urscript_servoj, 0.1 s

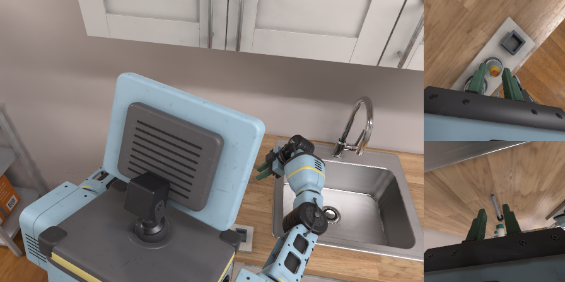R joints 96 11 -67 37 -79 88 96, 626 -81 61, -17 55 -82, -96 -29 0, 31. L joints 93 13 -79 124 -116 96 61, 342 -43 88, 24 -22 -95, -70 -71 -1, 31. Torso joints 467. Base. Camera -195 -261 1040, 64 31 -70, 45 -89 2
servoj([1.6708, 0.1969, -1.1729, 0.6465, -1.3712, 1.5368, 1.6688]) # right
rq_move(184) # right
servoj([1.6216, 0.2194, -1.3801, 2.1647, -2.0257, 1.6769, 1.0658]) # left
rq_move(183) # left
set_torso([0.467])
set_base([0.000, 0.000, 0.0000])

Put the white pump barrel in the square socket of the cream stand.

servoj([1.6707, 0.1955, -1.1732, 0.6447, -1.3714, 1.5367, 1.6683]) # right
servoj([1.6582, 0.2492, -1.3222, 2.1717, -1.9617, 1.7070, 1.0640]) # left
set_base([0.000, 0.000, 0.0001])
